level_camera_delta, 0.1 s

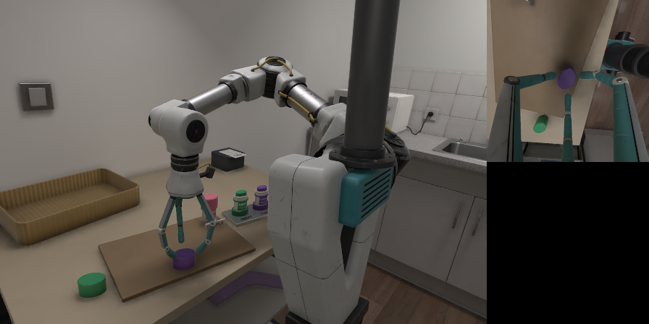R -113 433 619, 0 100 0, 39 0 -92, 55, tips 0 -34 199, 30 17 199, -29 17 199. Camera 497, 2 32 95, 100 -6 0

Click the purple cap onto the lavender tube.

R500519500500500500495t500503500i497498500m503499500
